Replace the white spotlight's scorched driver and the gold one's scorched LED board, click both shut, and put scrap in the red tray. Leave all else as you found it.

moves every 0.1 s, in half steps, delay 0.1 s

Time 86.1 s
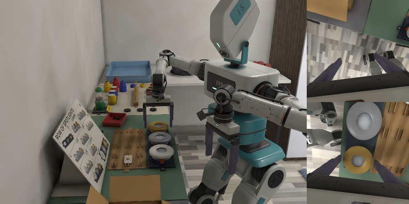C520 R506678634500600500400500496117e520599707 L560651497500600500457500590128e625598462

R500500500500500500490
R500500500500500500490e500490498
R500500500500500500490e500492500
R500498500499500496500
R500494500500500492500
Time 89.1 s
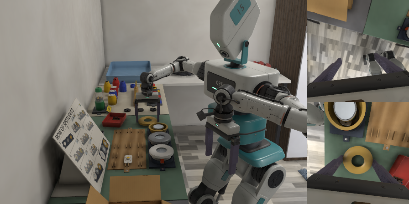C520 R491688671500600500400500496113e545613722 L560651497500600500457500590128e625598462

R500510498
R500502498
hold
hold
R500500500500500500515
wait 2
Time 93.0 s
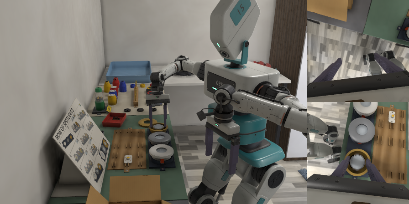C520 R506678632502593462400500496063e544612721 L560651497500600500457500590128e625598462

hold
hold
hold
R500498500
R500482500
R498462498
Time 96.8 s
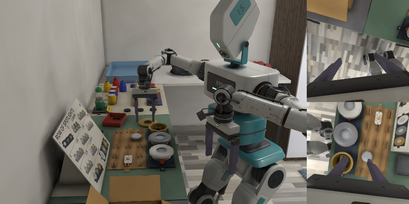C520 R491667627500598480400500496074e522598709 L560651497500600500457500590128e625598462

R568516533531500500460
R552534524520500498500
R534544515510498498460
R516542509504498499476
R507530503
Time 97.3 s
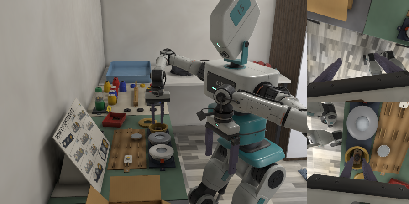C520 R505674634500600500400500496026e520598707 L560651497500600500457500590128e625598462

R502514500
Re500494500
hold
hold
hold
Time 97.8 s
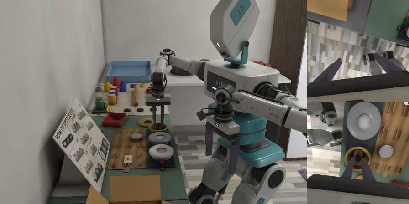C520 R506677634500600500400500496026e520598707 L560651497500600500457500590128e625598462

R500510500
R502520498
R500522498
R500518500
R500512500
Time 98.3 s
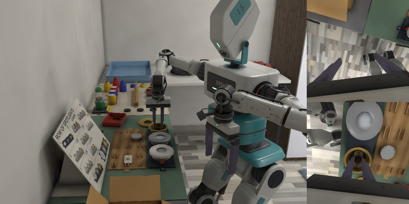C520 R506681634500600500400500496026e519598706 L560651497500600500457500590128e625598462

R500504500
hold
R500500500500500500486
hold
hold
hold
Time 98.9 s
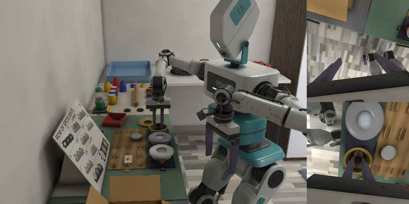C520 R506682634500600500400500496017e519599706 L560651497500600500457500590128e625598462

R500496500
R500482500
R500462500
R493440504
R484428511500502500500
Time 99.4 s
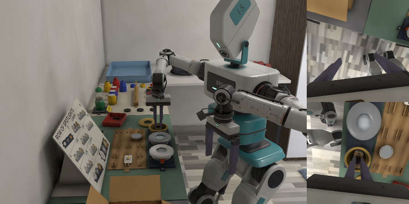C520 R506676634500600500400500496016e520598707 L560651497500600500457500590128e625598462

R462436524500504500500
R440454535500506500500
R423478545502508500500
R413494551502508500500
R409500554500508500500
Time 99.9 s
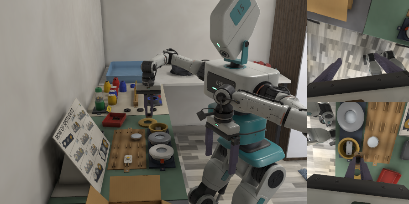C520 R491663643500600500400500501016e524598710 L560651497500600500457500590128e625598462

R409500554500508502500
R409500554500508502500
R407502554502508502500
R407502554502508502500e480486482
R409502552503508504500e474478475
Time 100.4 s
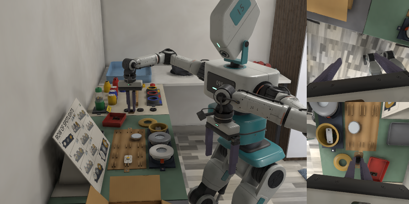C520 R466663657501600499400502509016e522598709 L560651497500600500457500590128e625598462

R409500552501508504500
R411504551500508502500
R423518545500506502500
R439532533503506504500
R459548521
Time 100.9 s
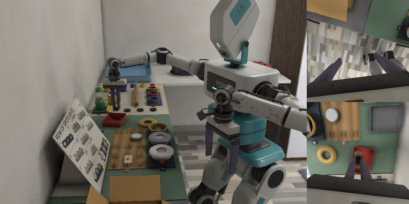C520 R444666671501600499401501515016e514594700 L560651497500600500457500590128e625598462

R474558512
R487554507
R496540501
R500520500
R500506500
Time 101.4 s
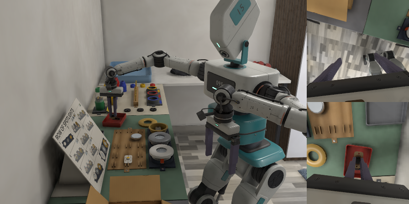C520 R439679673500600500401500517016e510598696 L560651497500600500457500590128e625598462

hold
hold
R502514502
R503528504
R503538504
R500538500
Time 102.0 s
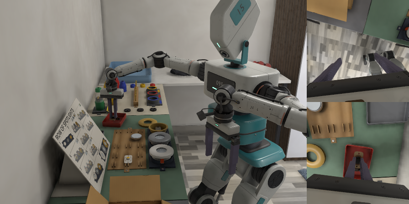C520 R439682674500600500401500517016e510599696 L560651497500600500457500590128e625598462

R500530498
R500518500
R500510500
hold
hold
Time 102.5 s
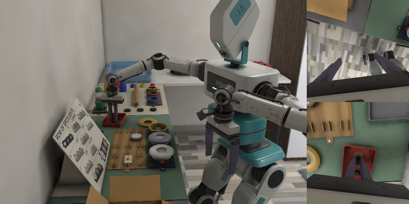C520 R440689674500600500401500517016e509601695 L560651497500600500457500590128e625598462

hold
R500498500500500498511
hold
R500500500
hold
R500490500
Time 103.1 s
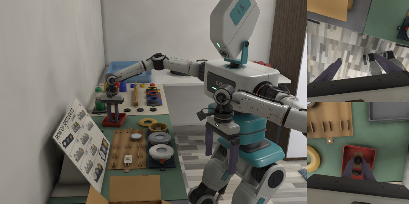C520 R439688674501600500401501517027e508601695 L560651497500600500457500590128e625598462

R500472500
R500448500
R500428500
R502416498e509472506
R509414492500498500500e509468506
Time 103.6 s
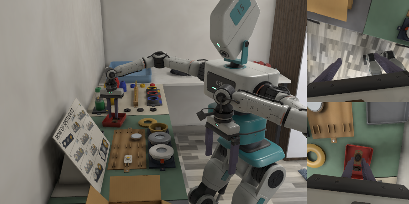C520 R439678674500600500401500517027e510599696 L560651497500600500457500590128e625598462

R524434470
R543466442500496500500
R548488416500494498504
R539496402500494498500
R527500394500494498500
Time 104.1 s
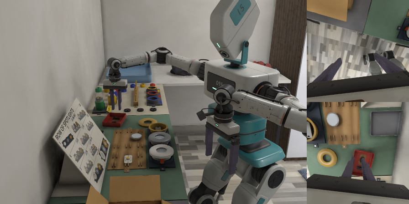C520 R447664662500600500401500514027e513594699 L560651497500600500457500590128e625598462

R523502395500494498500e473480459
R525500395500494498500
R525500395500494500500
R523500393498494500500
R523500395498494498500
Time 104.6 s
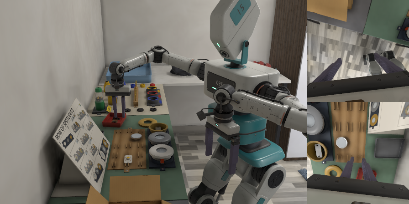C520 R454664633501600501400501508031e505589687 L560651497500600500457500590128e625598462

R523498395498494498500
R523500395500494498500e474488426
R523500395500494500500e478488423
R523500395500494500500e484488422
R525498395
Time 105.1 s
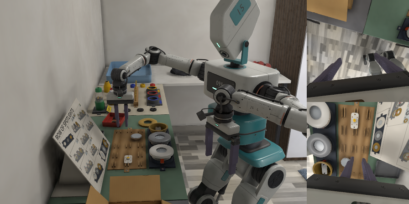C520 R461664605502600501400502502031e498587668 L560651497500600500457500590128e625598462

R524500397498494500500
R524502399498492500500
R520506402498492498500
R517518417
R513536436500498500500
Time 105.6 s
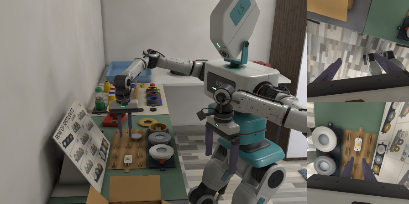C520 R467664577503600500400503496031e495587644 L560651497500600500457500590128e625598462

R510552459
R504564479
R500562492
R500550498
R500530500
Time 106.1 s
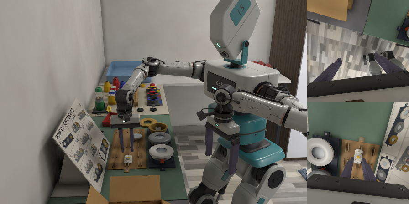C520 R469678566503600501400503496031e495595634 L560651497500600500457500590128e625598462

R500512502
R500502500
hold
hold
R500508500498500502500
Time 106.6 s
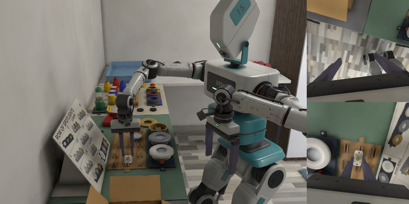C520 R469682566503600500400503495031e495597634 L560651497500600500457500590128e625598462

R500518500499500504500
R500522500499500504500
R500518498
R500510500
hold
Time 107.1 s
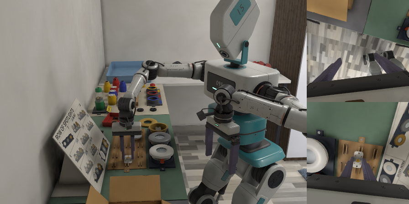C520 R469686566500600499400500495031e495598634 L560651497500600500457500590128e625598462

R500500500
R500500500500500500482
hold
hold
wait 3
R500490500500500500497
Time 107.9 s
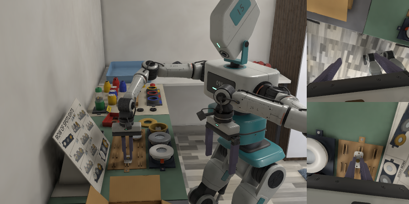C520 R469687566500600499400500495016e495598634 L560651497500600500457500590128e625598462

R500472500
R500450500e502470502
R502428502e505456503
R507420513
R514424530
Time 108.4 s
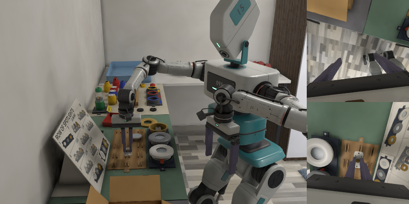C520 R470674566500600499400500495016e495592635 L560651497500600500457500590128e625598462

R525442552
R540468573
R547488590
R551498596
R551500596
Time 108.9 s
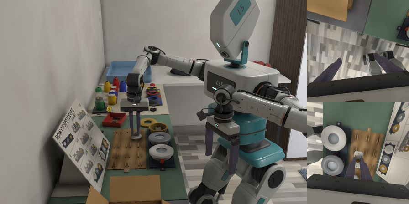C520 R479663584499600499400499495016e496583654 L560651497500600500457500590128e625598462

R550502594
R550502594e529500592
R551502596
R551502596
R551502598
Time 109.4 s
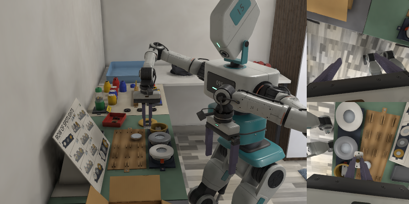C520 R493663610499600499400499495016e504583681 L560651497500600500457500590128e625598462

R548506592
R544512583
R535526568
R525544550
R514552530
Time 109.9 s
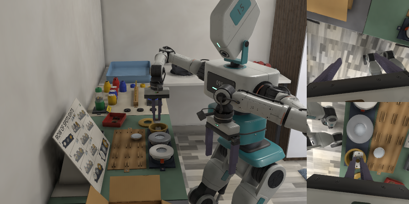C520 R504667632499600499400499495016e518594705 L560651497500600500457500590128e625598462

R507546513502502500500
R503530504
R500512500
hold
R500500500
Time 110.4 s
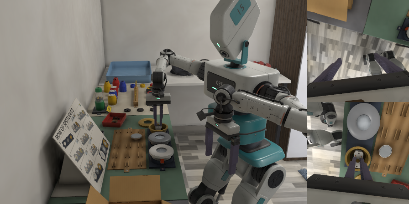C520 R506676634500600500400500496016e521598708 L560651497500600500457500590128e625598462

hold
R500506500
R500518500
R500524500
R500520500
R500514498
R500512498
